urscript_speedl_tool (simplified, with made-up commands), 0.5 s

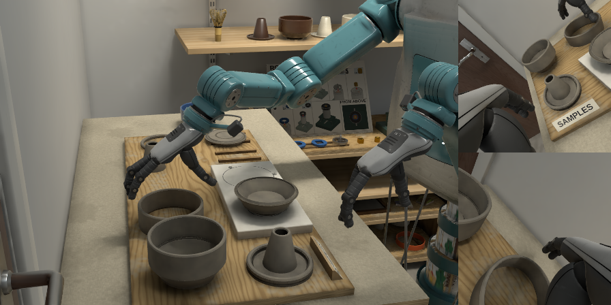R -106 471 918, 1 100 0, -95 1 -32, 96, tips 16 -33 110, 22 126 110, 4 127 111. L 243 417 761, 4 100 2, 92 -4 39, 96, tips 15 12 123, 21 -106 124, 4 -106 125. Camera 555, 0 39 92, 100 -1 0

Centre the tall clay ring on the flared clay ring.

right: speedl(in_tool([-0.001, 0.005, 0.013, -0.01, 0.00, 0.01]), a=5)
right: rq_move(0)
right: set_thumb([0.000, 0.000, 0.000])
right: set_index([0.000, 0.000, 0.000])
right: set_middle([0.000, 0.000, 0.000])
left: speedl(in_tool([0.000, 0.000, 0.000, 0.00, 0.00, 0.00]), a=5)
left: rq_move(0)
left: set_thumb([0.000, 0.000, 0.000])
left: set_index([0.000, 0.000, 0.000])
left: set_middle([0.000, 0.000, 0.000])
